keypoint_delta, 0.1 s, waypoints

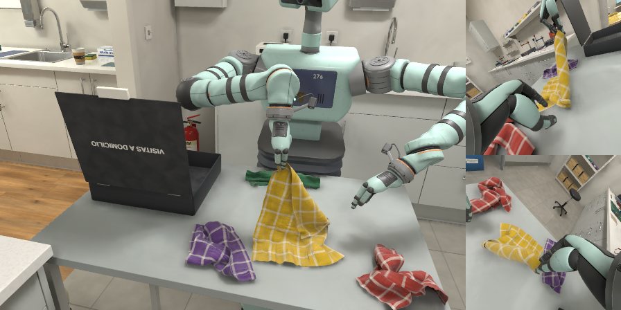R 128 403 793, 9 96 25, -20 27 -94, 0, tips 8 36 105, 14 42 105, 5 39 53. L 328 503 769, -37 91 17, 75 19 63, 11, tips 13 -23 104, 13 -56 105, 5 -36 62. Base. Camera 598, 0 43 90, 100 -1 0

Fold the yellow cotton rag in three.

R517453512491508476491503475t506517495i502487494m500499500 L502493490490491524489494511t500501500i500500500m500500500 B500500500
